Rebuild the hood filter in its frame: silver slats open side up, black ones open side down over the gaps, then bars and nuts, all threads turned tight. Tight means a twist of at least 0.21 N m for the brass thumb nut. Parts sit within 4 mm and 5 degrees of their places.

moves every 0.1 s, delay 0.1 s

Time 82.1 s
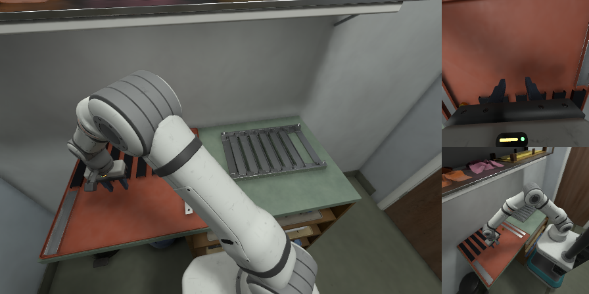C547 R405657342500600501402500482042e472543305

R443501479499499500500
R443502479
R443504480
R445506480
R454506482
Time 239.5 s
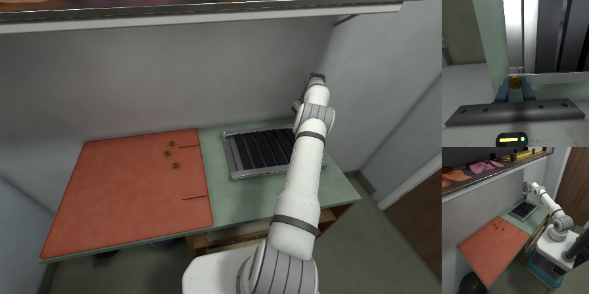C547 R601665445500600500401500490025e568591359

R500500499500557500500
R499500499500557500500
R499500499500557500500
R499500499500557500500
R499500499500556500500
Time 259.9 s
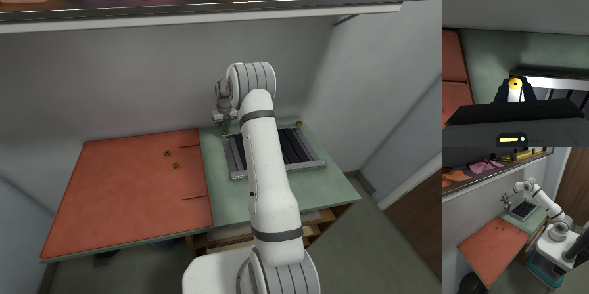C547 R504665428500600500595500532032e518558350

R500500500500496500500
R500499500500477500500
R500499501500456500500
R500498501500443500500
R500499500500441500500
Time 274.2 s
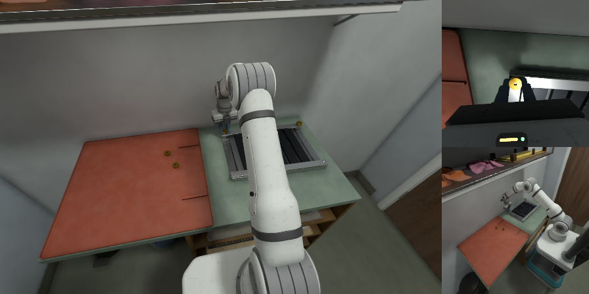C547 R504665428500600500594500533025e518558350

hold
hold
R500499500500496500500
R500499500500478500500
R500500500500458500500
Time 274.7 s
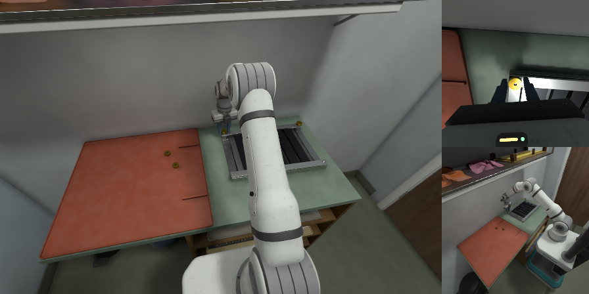C547 R504665428500600500594500534034e518558350

R500500500500446500500
R500500500500444500500
R500500500500444500500
R500500499500444500500
R500499499500443500500
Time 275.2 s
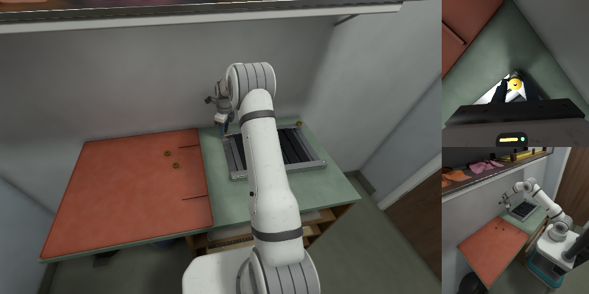C547 R504665428500600500536500593034e518558350

R500499500500443500500
R500500500500443500500
R500500500500444500500
R500500500500444500500
R500499500500443500500
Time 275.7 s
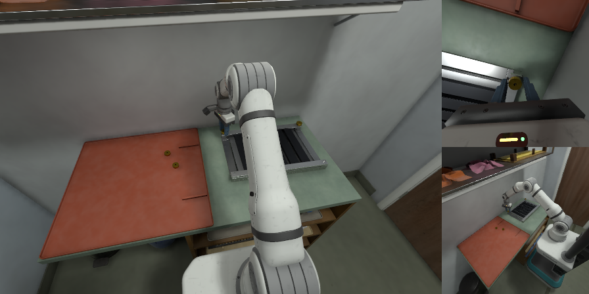C547 R504665428500600501443499582034e518558350

R500500500500443500500
R500500499500443500500
R500500499500443500500
R500500500500443499500
R500499500500444499500
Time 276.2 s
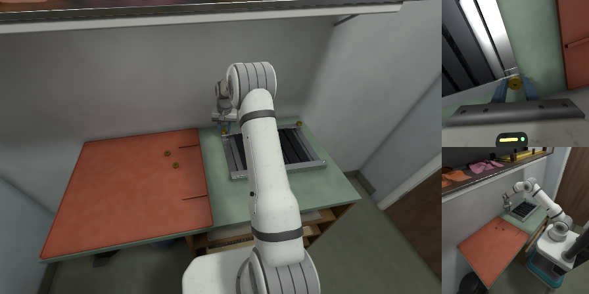C547 R504665428499600500401499488034e518558350

R500500500500444500500
R500499500500443500500
R501500500500443500500
R500500500500443500500
R500500499500444500500
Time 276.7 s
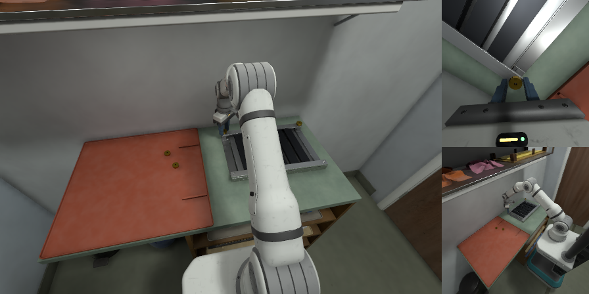C547 R504665428499600500447500415034e518558350

R500499500500444500500
R500499500500443500500
R500500500500443500500
R500500500500443500500
R500500500500444500500
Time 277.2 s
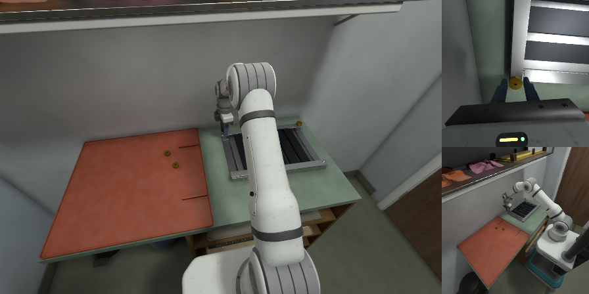C547 R504665428499600500541500409034e518558350

R500500500500447500500
R500500499500465500500
hold
hold
R500499500500500500466
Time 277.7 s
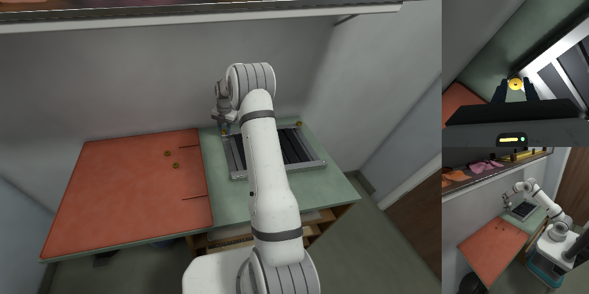C547 R504665428500600499590500456034e518558350

hold
hold
hold
R500500500
hold
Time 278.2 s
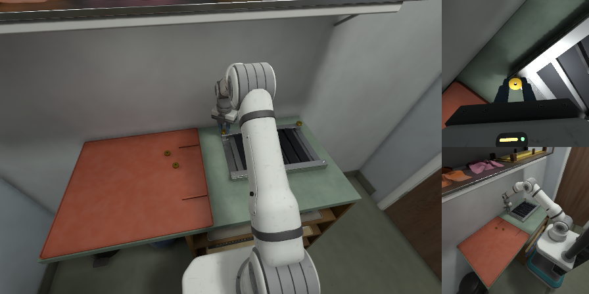C547 R504665428500600499590500457025e518558350

R500500500500504500500
R500500500501522500500
R500500500501542500500
R500500500500554500500
R500500500500556500500
R500500500500557500500
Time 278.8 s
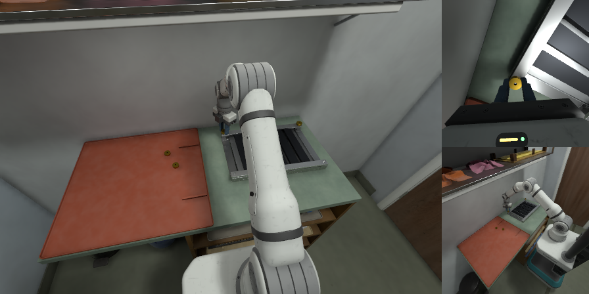C547 R504665428500600500560500420025e518558350

R500500500500557500500
R500500500500557500500
R500500500500556500500
R500500500500556500500
R500500500500557500500
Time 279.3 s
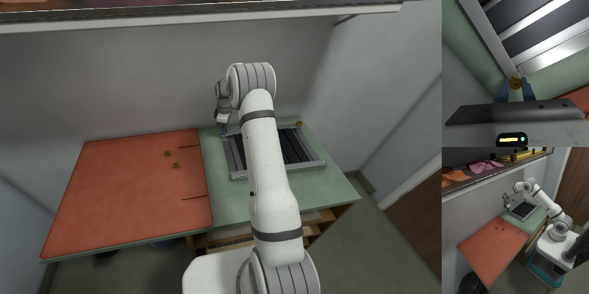C547 R504665428499600500467500406025e518558350

R500500500500557500500
R500500500500557500500
R500500500500557500500
R500500500500557500500
R500500500500556500500
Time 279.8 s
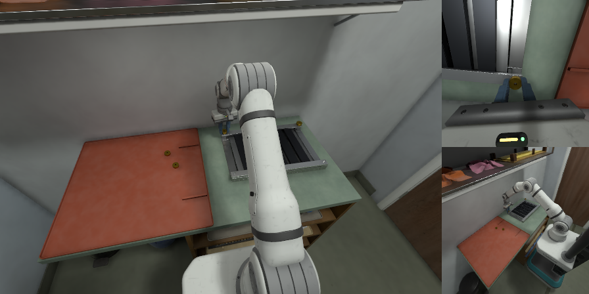C547 R504665428499600500403499475025e518558350

R500500500500556500500
R500500500500557500500
R500500500500557500500
R500500500500557500500
R500500500500557500500
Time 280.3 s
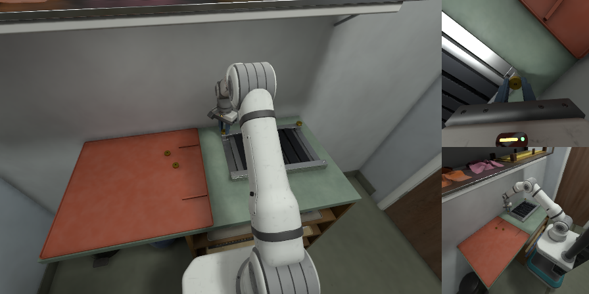C547 R504665428499600500425499567025e518558350

R500500500500557500500
R500500500500556500500
R500500500500556500500
R500500500500557500500
R500500500500557500500
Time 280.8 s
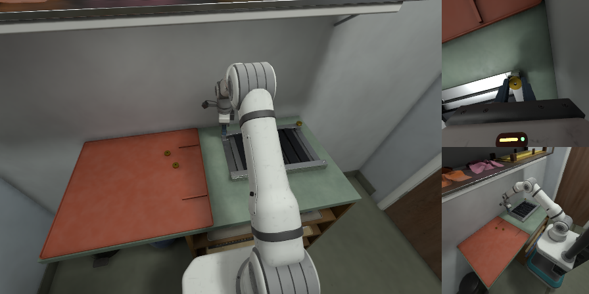C547 R504665428500600500523500597025e518558350

R500500500500557500500
R500500500500557500500
R500500500500553500500
R500500500500535500500
R500500500500515500500
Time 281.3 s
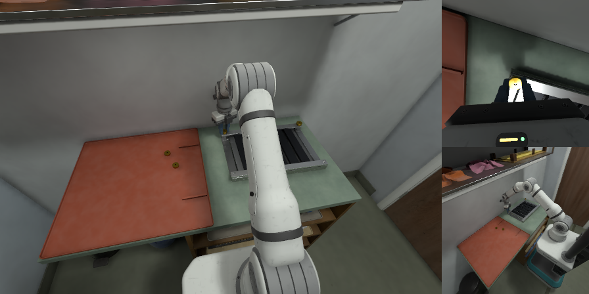C547 R504665428500600500589500545025e518558350

hold
hold
R500500500500500500510
R500500500500500500509
hold
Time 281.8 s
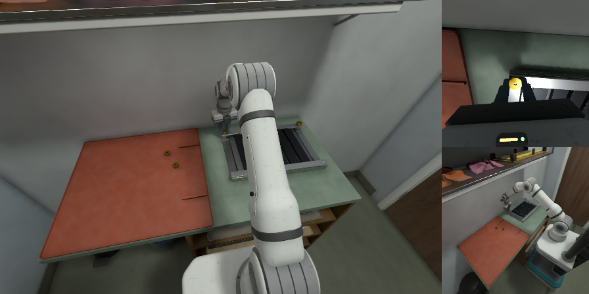C547 R504665428500600500595500533032e518558350

hold
R500500500500496500500
R500500500500478500500
R500500500500458500500
R500499500500446500500
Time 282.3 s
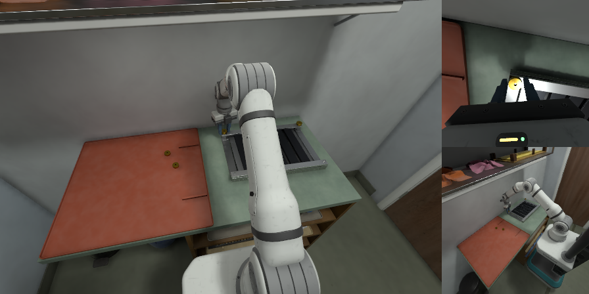C547 R504665428500600500587500550034e518558350

R500499500500444500500
R500499500500443500500
R500500500500443500500
R500500500500443500500
R500500499500444500500
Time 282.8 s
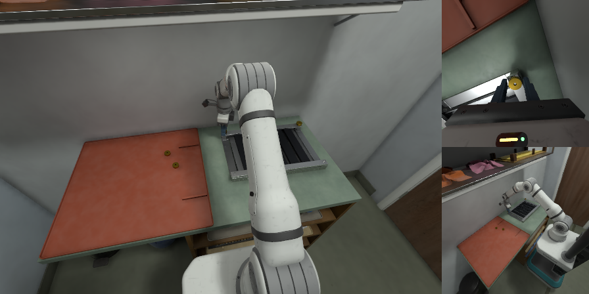C547 R504665428500600500497500600034e518558350

R500500499500444500500
R500500500500443500500
R500500500500443500500
R500500500500443500500
R500499499500444500500
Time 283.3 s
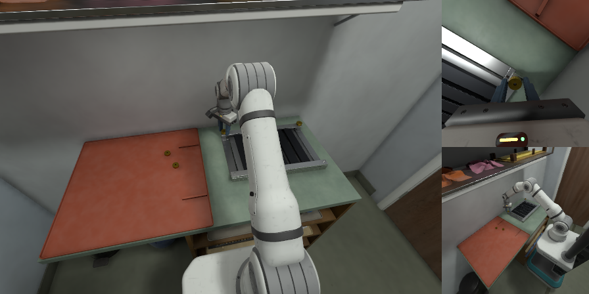C547 R504665428499600501415499553034e518558350

R500499500500444500500
R500500500500443499500
R500500500500443499500
R500500499500443500500
R500499500500444500500
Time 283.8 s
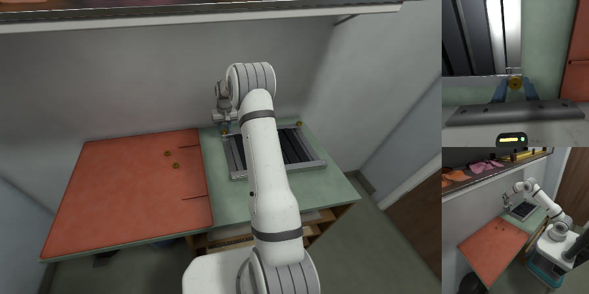C547 R504665428500600500405500469034e518558350

R501500500500444500500
R500500500500443500500
R500500500500443500500
R500499500500443500500
R500499500500443500500
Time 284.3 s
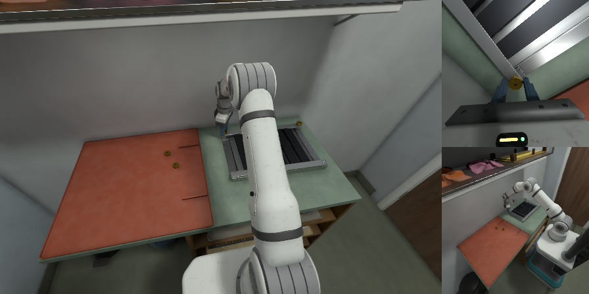C547 R504665428499600500483500401034e518558350

R500500500500444500500
R500500500500444500500
R500500499500443500500
R500499499500443500500
R500499500501447500500
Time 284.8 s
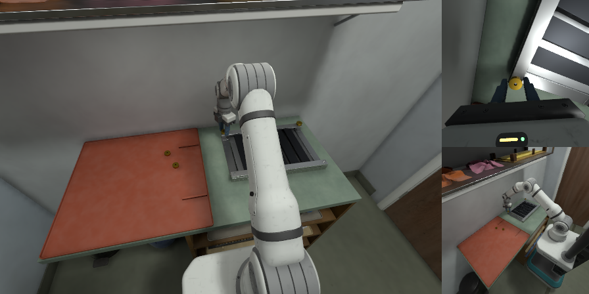C547 R504665428499600499565500424034e518558350

R500500500501465500500
R500500500
hold
R500499500500500500466
hold
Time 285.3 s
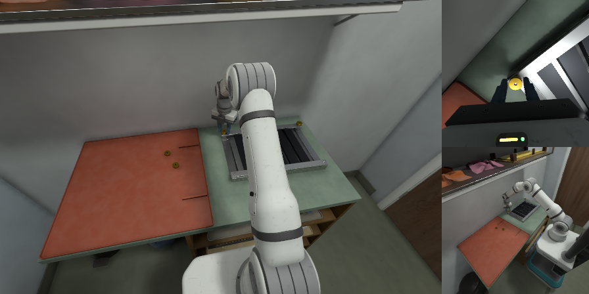C547 R504665428500600500590500456034e518558350

hold
R500500500
R500500500500504500500
R500500500500523500500
R500500500500545500500
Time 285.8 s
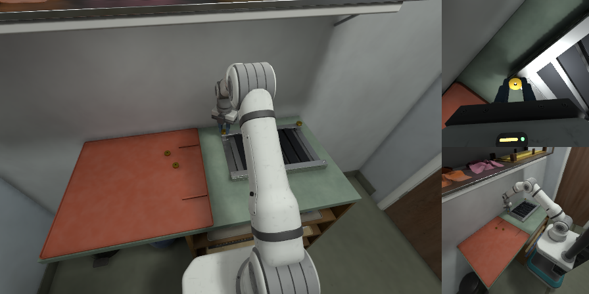C547 R504665428500600500588500453025e518558350

R500500500500557500500
R500500500500559500500
R500500500500560500500
R500500500500560500500
R500500500500560500500
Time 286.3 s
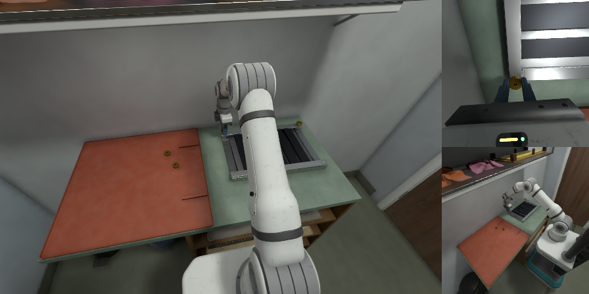C547 R504665428500600500510500401025e518558350

R500500500500560500500
R500500500500560500500
R500500500500560500500
R500500500500560500500
R500500500500560500500
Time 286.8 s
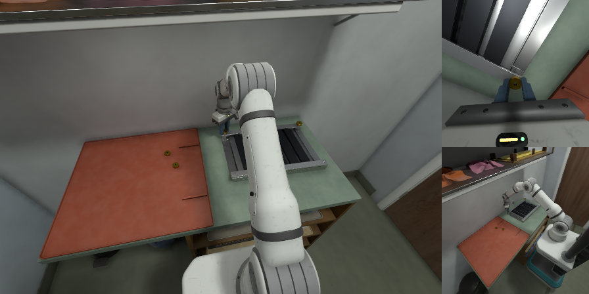C547 R504665428500600500420500440025e518558350

R500500500500560500500
R500500500500561500500
R500500500501561500500
R500500500501560500500
R500500500500560500500
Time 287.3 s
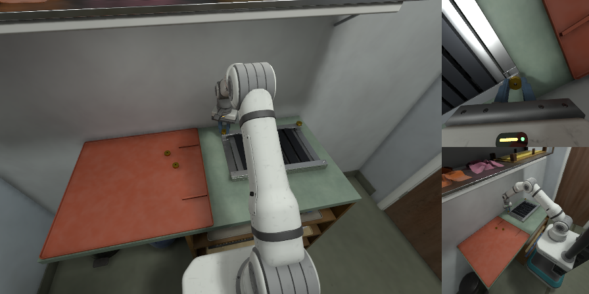C547 R504665428500600500408500538025e518558350

R500500500500560500500
R500500500500561500500
R500500500500561500500
R500500500500561500500
R500500500500560500500
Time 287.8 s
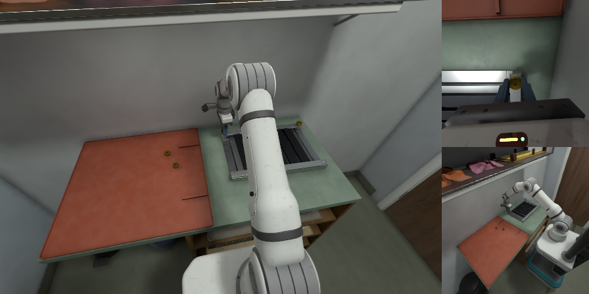C547 R504665428500600500486500599025e518558350

R500500500500560500500
R500500500500557500500
R500500500500538500500
R500500500500517500500
hold
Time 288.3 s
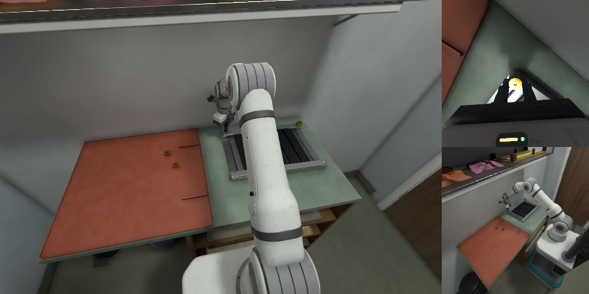C547 R504665428500600500563500577026e518558350

hold
R500500500500501500510
hold
hold
hold
R500498500
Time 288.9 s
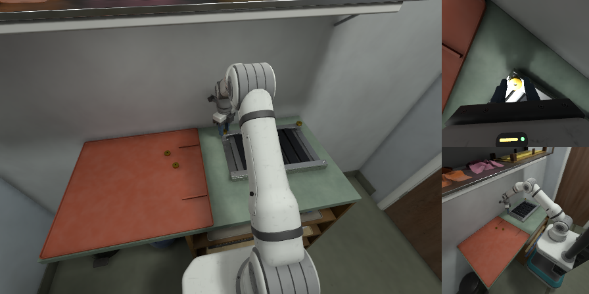C547 R504665428500600500565500576036e518558350

R500493500
R498486499
R485482493501499500500
R469483486500496500500
R456488480500491500500
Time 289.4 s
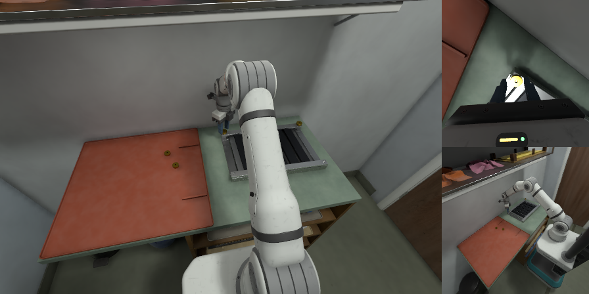C547 R502661427500600500565500576036e517556348

R450494478500487500500
R448497478500484500500
R448499477500482500503
R449500477500481500500
R449500477500480500500
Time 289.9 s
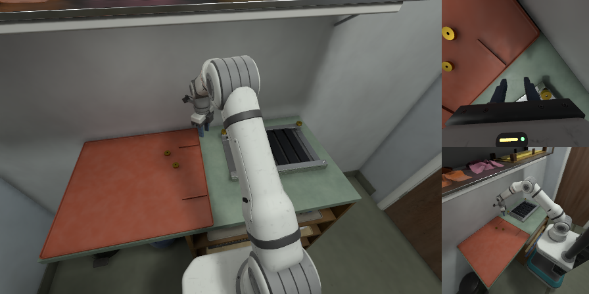C547 R478658417500600500546500589038e505551342

R448502478500481500500
R448504478500482501500
R451507479499484501500
R455507480500487500500
R465508485500492500500
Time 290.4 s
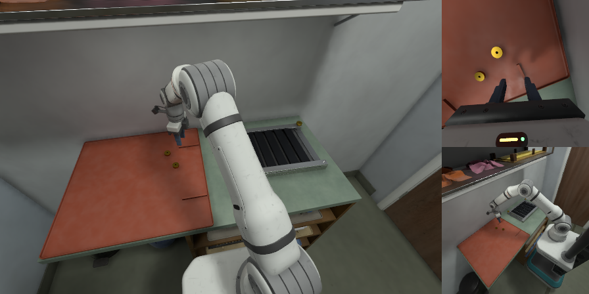C547 R453659406500600500515500599039e493552337

R475506489500496500500
R487503494
R492502496
R496501498
R497501499
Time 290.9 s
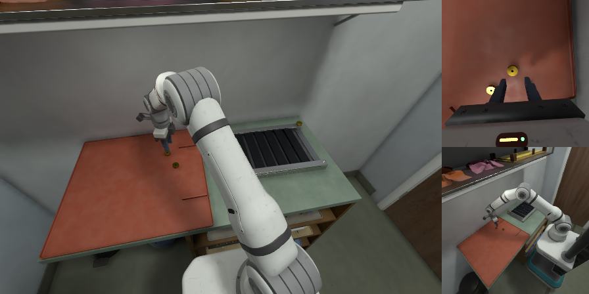C547 R441662401500600500508500600039e486555335

hold
hold
hold
R498504499
R495509497
